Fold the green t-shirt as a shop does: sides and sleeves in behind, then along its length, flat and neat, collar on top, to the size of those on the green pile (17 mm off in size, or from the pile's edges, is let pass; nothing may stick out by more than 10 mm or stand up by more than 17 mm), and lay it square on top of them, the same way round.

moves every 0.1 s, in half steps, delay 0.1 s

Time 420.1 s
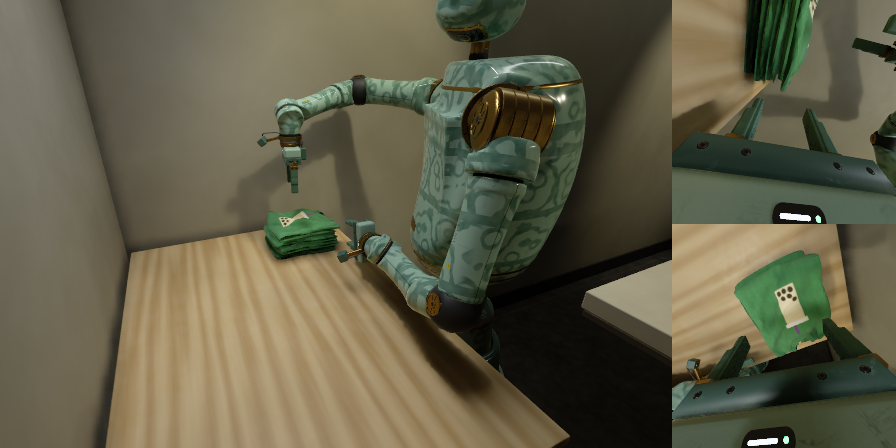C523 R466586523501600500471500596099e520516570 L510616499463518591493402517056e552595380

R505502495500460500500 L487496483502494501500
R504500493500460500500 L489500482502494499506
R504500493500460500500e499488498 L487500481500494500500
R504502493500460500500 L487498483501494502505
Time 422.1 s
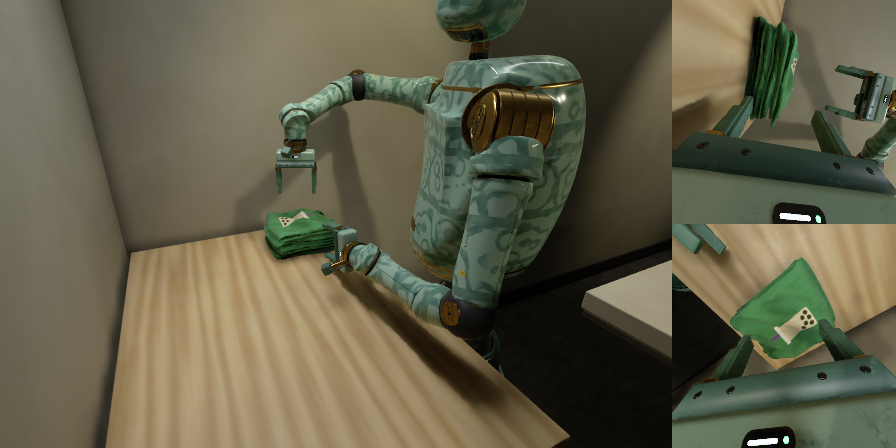C523 R470589517500600499400500492089e518512568 L492615485448515584492401512082e555594377

R505500495500472500500 L484500496502498499500
R503500495501474502500 L486500493
R503502495500476500500 L486498495501498502500
R503502497502476499500 L489500497501496502500
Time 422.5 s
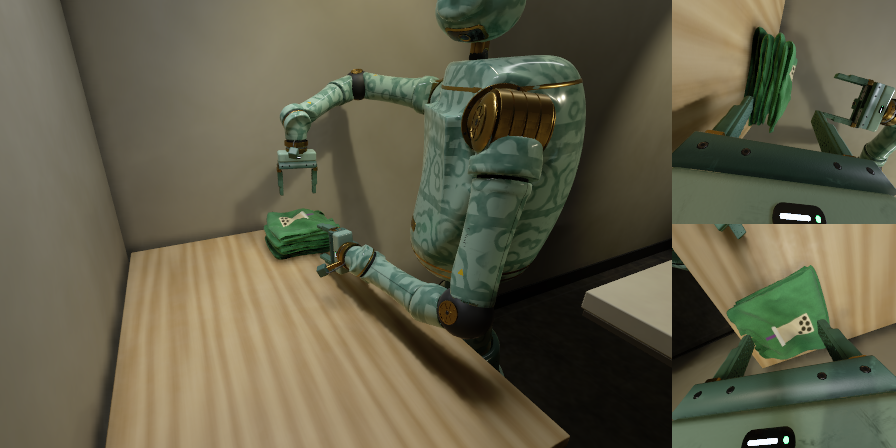C523 R471589516499600499404499472089e518512567 L489615484447514584492401511082e554594378

R503502497502478499500 L491500498
R503500497500480500500 L493500498
R503498497500488500500
L498500499
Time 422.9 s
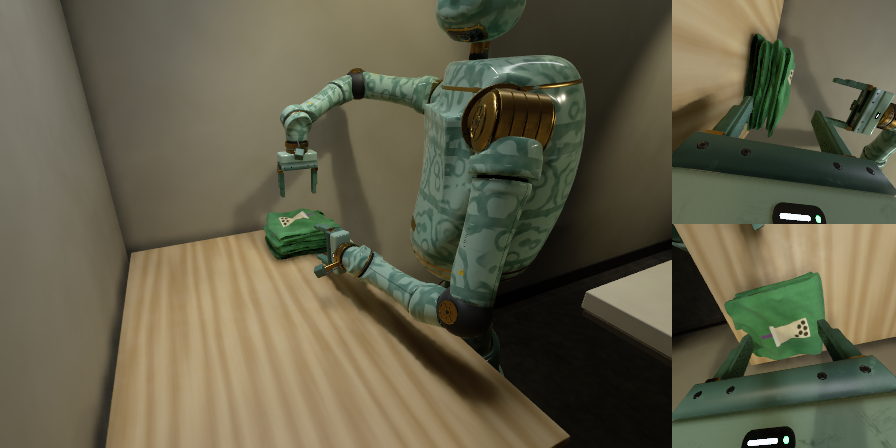C523 R471590515500600500409500459089e517512567 L487615484446513583493401511082e555595378

hold
R500500500
R501500502
R501502510500498500500
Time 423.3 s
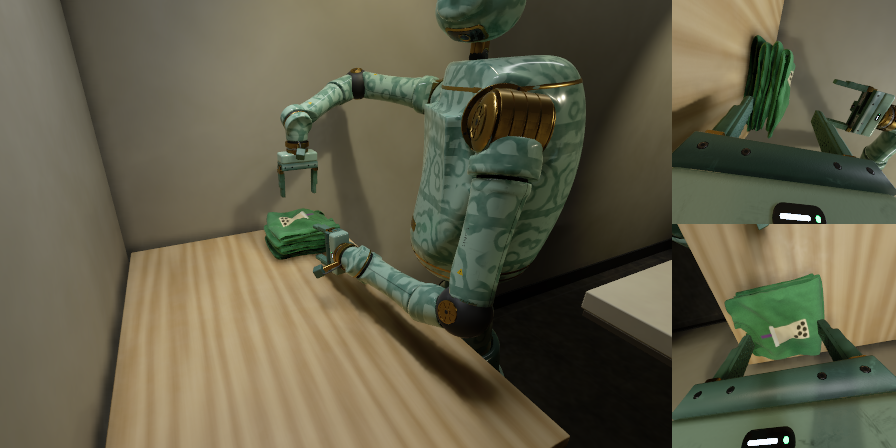C523 R471590515500600500409500457089e517511567 L486615484446513583493401511082e554595378

R501504518500496500500
R499508529500492500500
R499512535500492500500
R500516539500490500500
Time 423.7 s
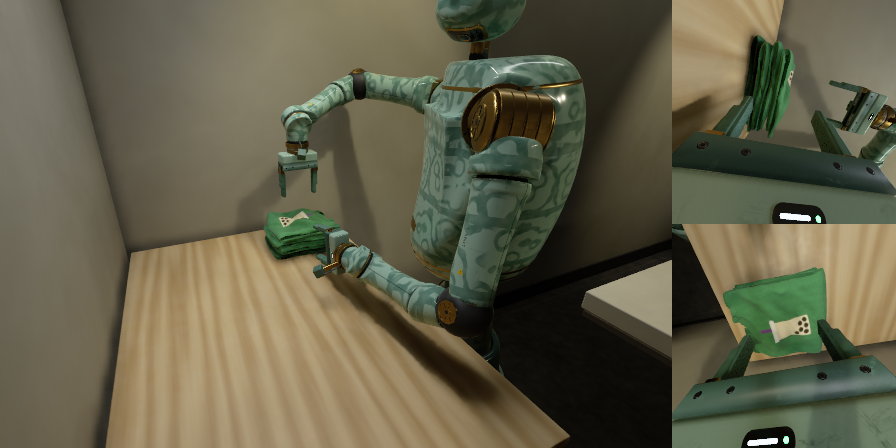C523 R471591520500600500411500454089e519512568 L486615484446513583493401511082e554595378

R500520541500488500500
R499524544500488500500
R498530542500488500500
R500534539500488500500
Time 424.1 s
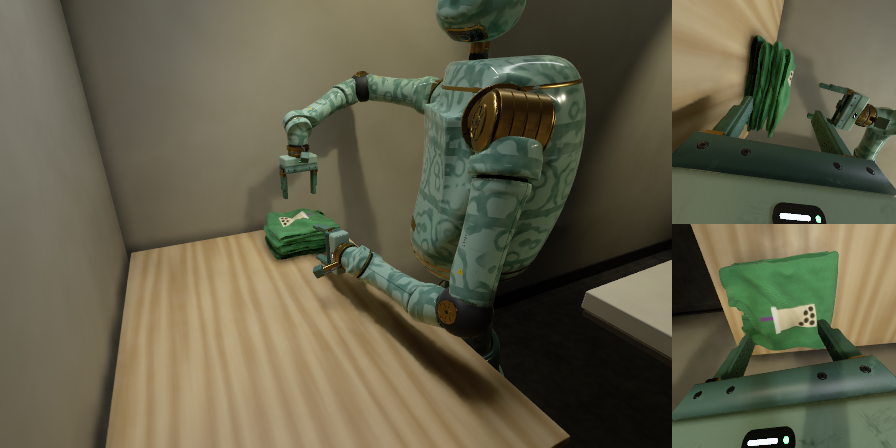C523 R471595528500600500415500447089e522514572 L486615484446513583493401511082e554595378

R501538535500486500500
R499538529501486502500
R500538525501488502500
R501536518500490500500
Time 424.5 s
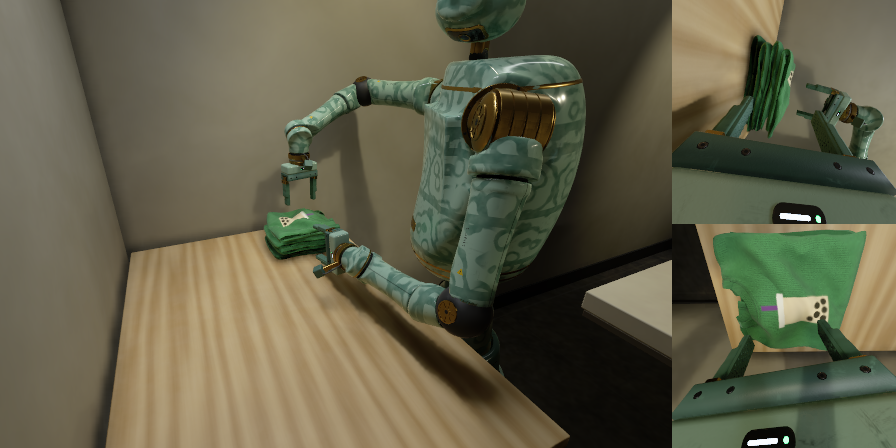C523 R470605536500600500421500438089e524519575 L486615484446513583493401511082e554595378

R500534515500492500500
R500528508500494500500
R502522506500494500500
R501512502
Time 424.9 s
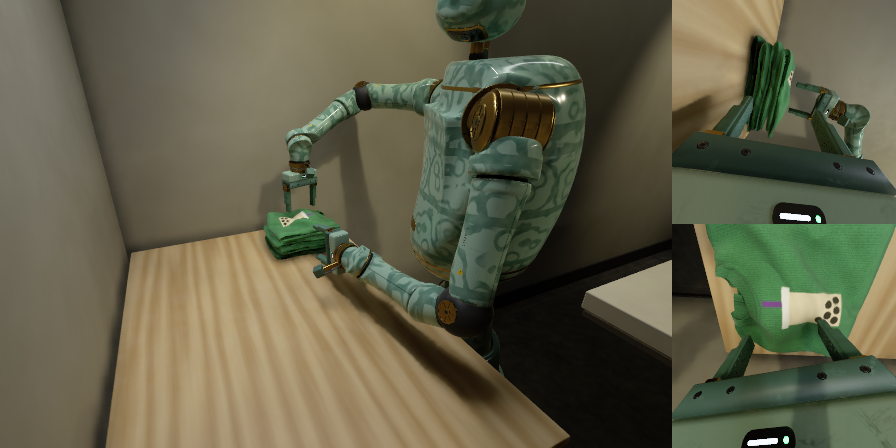C523 R470610538500600499424500435089e524521574 L486615484446513583493401511082e554595378

hold
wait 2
R500502500
R500506500
R502510499
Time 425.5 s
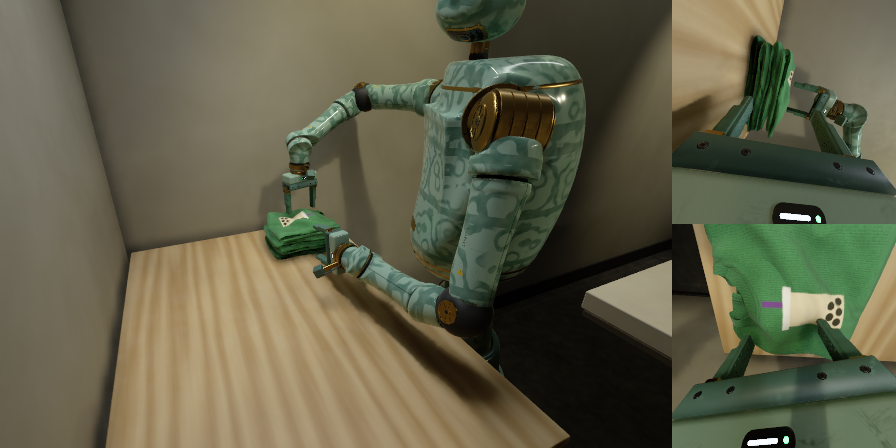C523 R470612538500600499425500434089e524522574 L486615484446513583493401511082e554595378

R502510499
R500510500
R500510500
R500512500
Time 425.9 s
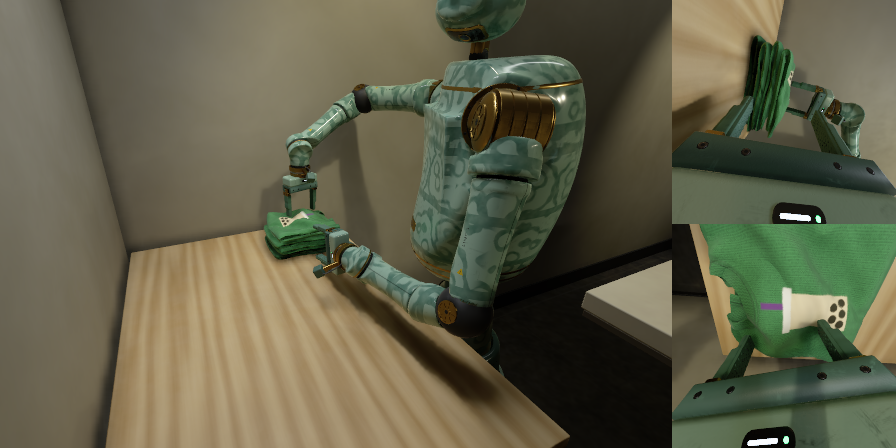C523 R470614538500600499425500434089e523524574 L486615484446513583493401511082e554595378

R500512500
R502512499
R502510499500500500497
R500508500500500500509
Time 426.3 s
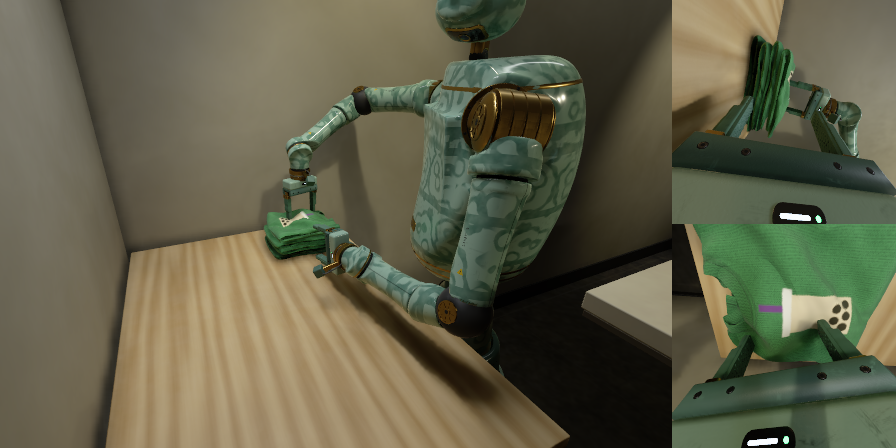C523 R470617538500600499425500434088e523526573 L486615484446513583493401511082e554595378

R500506500
R500506500
R502506499
R502506499
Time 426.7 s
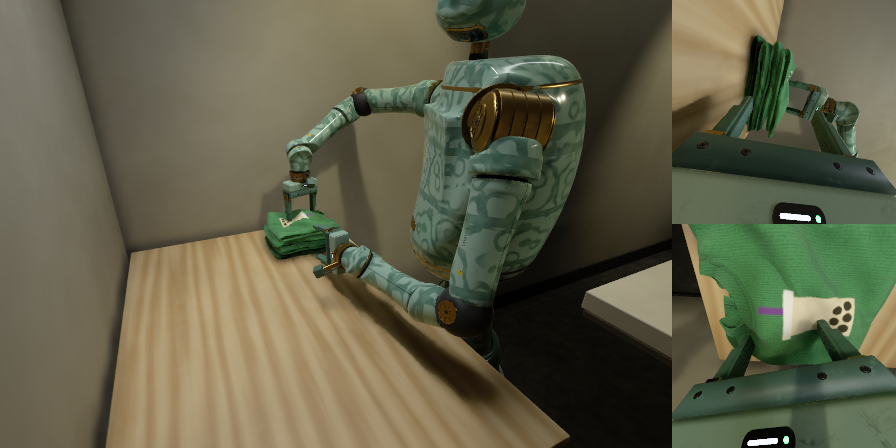C523 R470618538500600499425500434088e523526573 L486615484446513583493401511082e554595378

R500504500
R500504500
R500504500
R500504500
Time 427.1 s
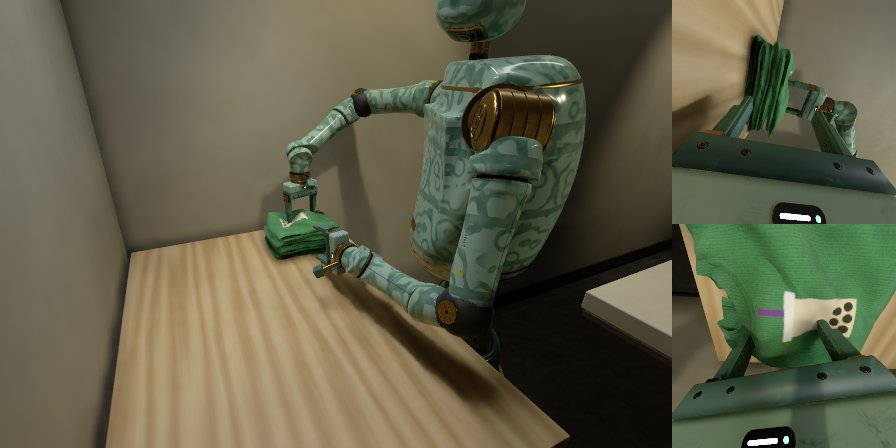C523 R470619538500600499425500434088e522527573 L486615484446513583493401511082e554595378

R500504500
R502504499
R502504499
R502504499
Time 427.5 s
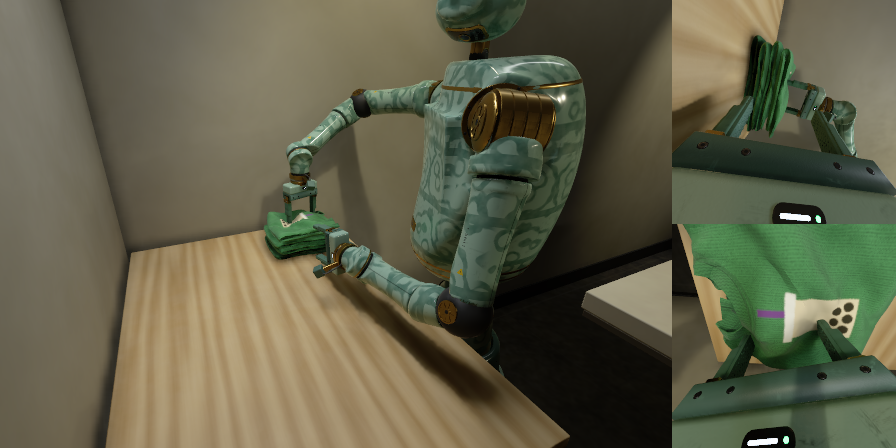C523 R470620538500600499425500434088e522527572 L486615484446513583493401511082e554595378

R500506500
R500500500
hold
hold
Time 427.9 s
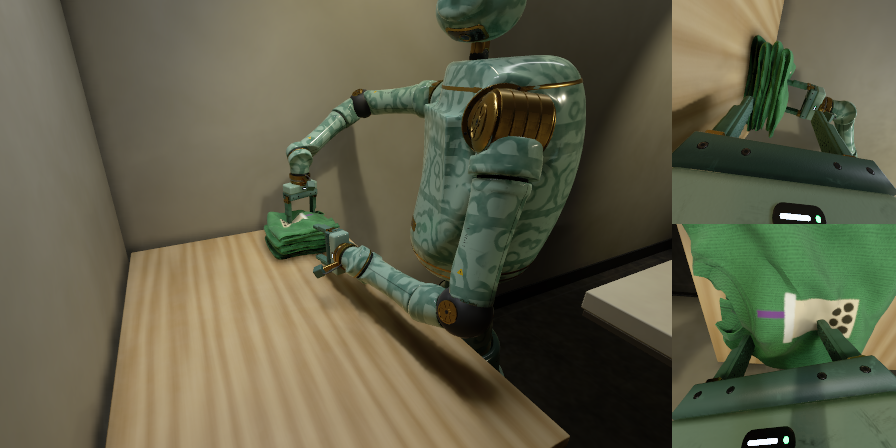C523 R470620538500600499425500434088e522527572 L486615484446513583493401511082e554595378

hold
R502500499
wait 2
R502500501
R505500503500500500504
hold
R505502503500500500504
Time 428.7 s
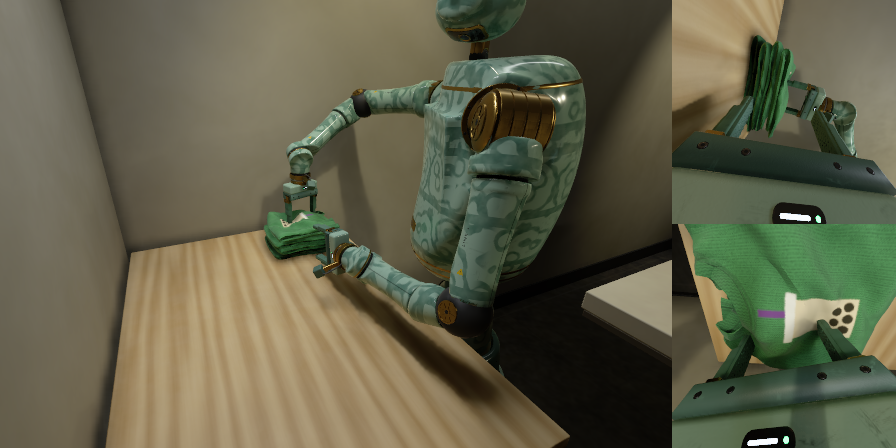C523 R471620538500600499425500434092e523527573 L486615484446513583493401511082e554595378

R505500503
R505500505500500500504
hold
R503502503500500500504
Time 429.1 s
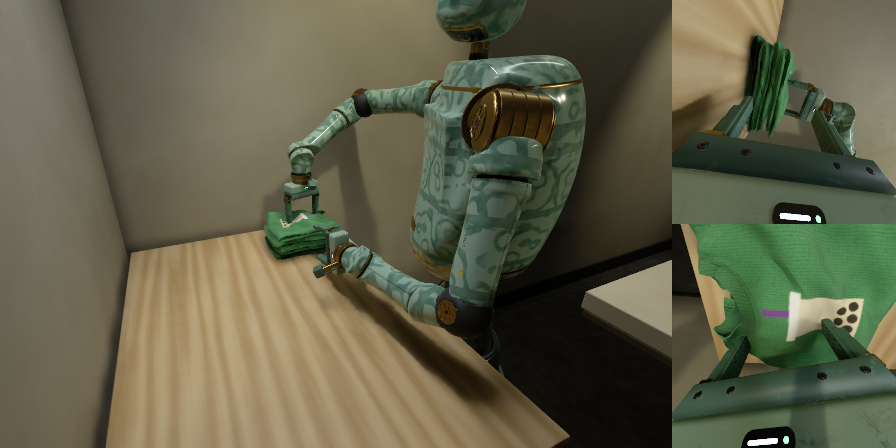C523 R471620539500600499425499434100e523527574 L486615484446513583493401511082e554595378

R505502503
R505500503500500500504
hold
hold
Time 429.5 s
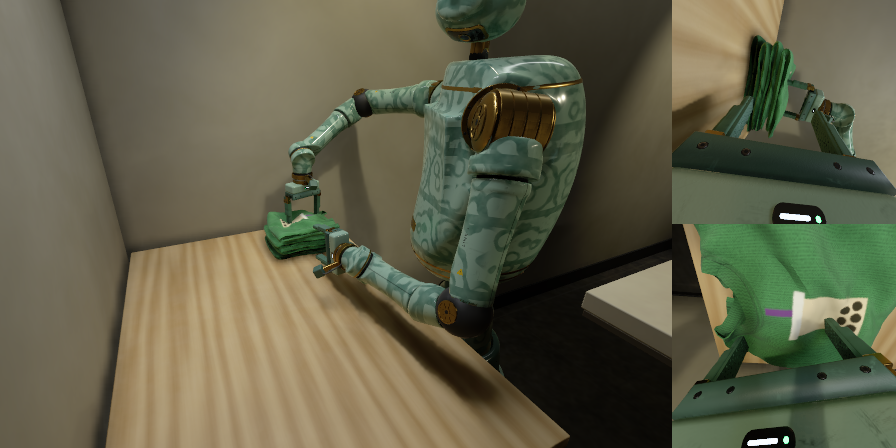C523 R472620540500600499425499434107e524527574 L486615484446513583493401511082e554595378

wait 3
R500496500
R500492500
R500486500
R502482499
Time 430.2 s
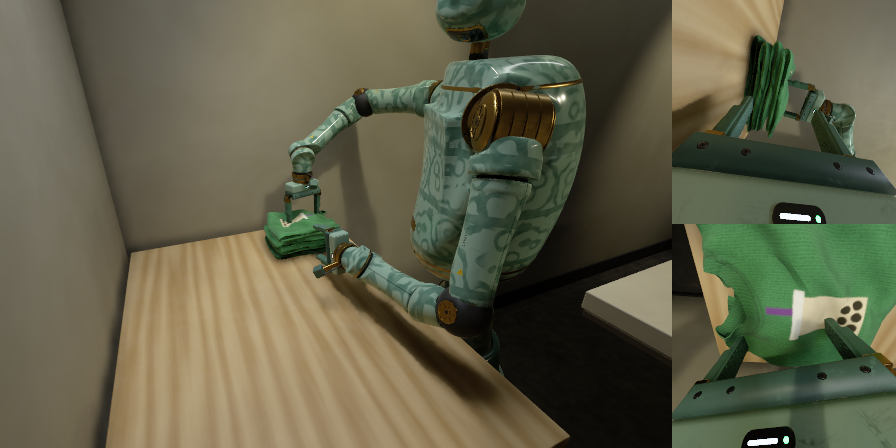C523 R472619540500600499425499434107e524527574 L486615484446513583493401511082e554595378

R502476499
R499470498
R498466494502506499500
R500464492502512499500
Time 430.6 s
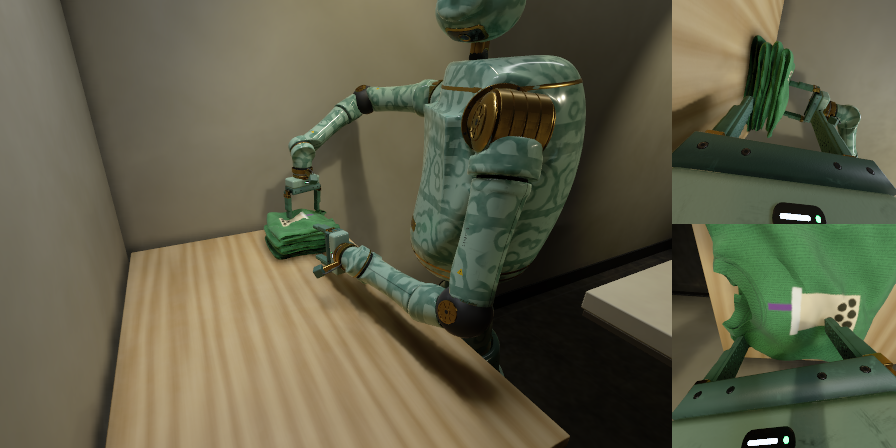C523 R472615540500600499425499434107e525524575 L486615484446513583493401511082e554595378

R499460488500516500500
R498458486500518500500
R498454484500520500500
R498454484500520500500
